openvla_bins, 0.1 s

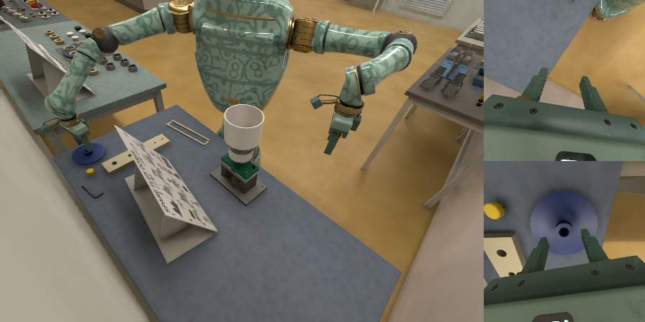R -678 -69 1006, -8 69 72, -84 -43 32, 56. L 271 -53 718, -7 68 73, 39 -65 65, 56. Base. Camera 792, 7 -68 -73

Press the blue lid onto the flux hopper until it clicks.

128 128 128 128 128 128 129 128 128 128 128 128 128 130 128 128 128
